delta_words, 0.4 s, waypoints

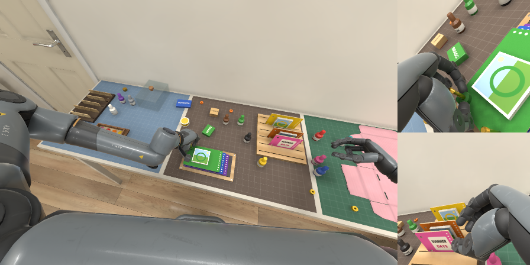R 498 481 250, -77 54 34, 35 -9 93, 21, tips 17 28 124, 25 66 125, 6 66 124, -13 40 67. L -38 608 328, 1 100 0, -56 0 -83, 5, tips 17 -30 107, 25 -59 109, 6 -44 66, -13 -42 58. Base. Head 4 56. Camera 640, 0 83 56, 100 0 0

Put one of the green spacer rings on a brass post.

R right 0 close 1t500500500i500500500m500499500r500500500 L right 0 tipaway 0 open 4t500503500i500497500m500500500r500501501 B500500500
